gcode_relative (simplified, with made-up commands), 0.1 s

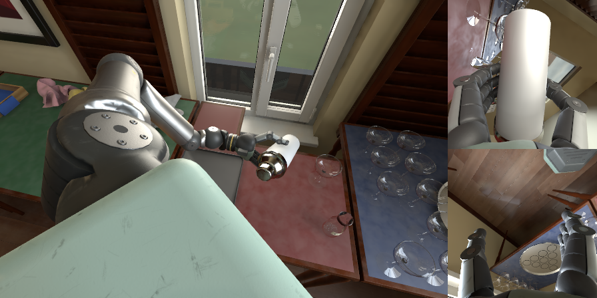R 426 -540 1081, 0 0 -100, 0 100 0, 126, tips 0 -75 145, 23 74 147, 0 74 147, -23 74 147. L 488 257 925, 57 -82 1, 29 21 93, 69, tips 0 44 145, 23 -41 147, 0 -42 146, -23 -42 147. Base. Head 52 53. Camera 102 59 1484, 37 47 -80, 79 -62 0

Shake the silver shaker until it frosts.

T2 G91 G1 X0.2 Y0.3 Z0.1 A0.1 B0.1 C0.2 S54.5
M100 (base) -0.4 -0.1 0.0
